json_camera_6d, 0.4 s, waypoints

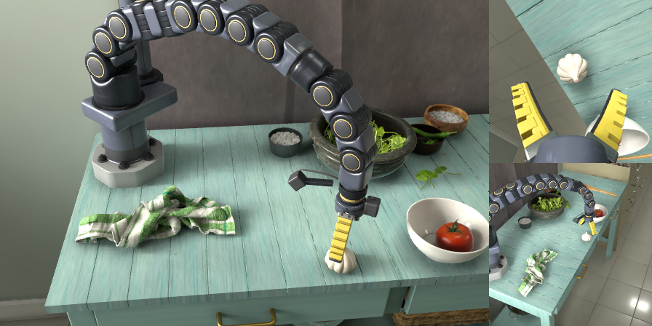R 176 128 832, 0 81 58, 43 -53 74, 79. Camera 669, 0 -81 -58
{"arm": {"position": [0.176, 0.128, 0.832], "rotation": [-0.905, -0.245, 0.348, 0.425, -0.527, 0.736], "gripper": 0.079}}

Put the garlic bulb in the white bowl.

{"arm": {"position": [0.175, 0.174, 0.867], "rotation": [-0.905, -0.253, 0.342, 0.425, -0.525, 0.737], "gripper": 0.065}}
